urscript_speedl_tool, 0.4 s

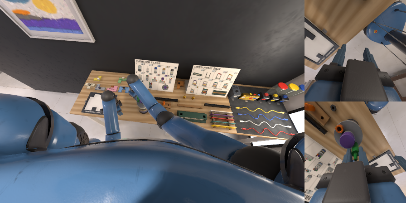R -122 723 410, 0 100 0, -63 0 -78, 24. L -261 746 304, 0 100 0, 52 0 -86, 56. Base. Camera 947, 0 89 46, 100 0 0

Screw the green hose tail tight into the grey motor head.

speedl(in_tool([-0.001, -0.001, 0.000, 0.00, 0.00, 0.01]), a=5) # right
rq_move(150) # right
speedl(in_tool([0.000, 0.000, 0.000, 0.00, 0.00, 0.00]), a=5) # left
rq_move(104) # left
set_base([0.000, 0.000, 0.000])
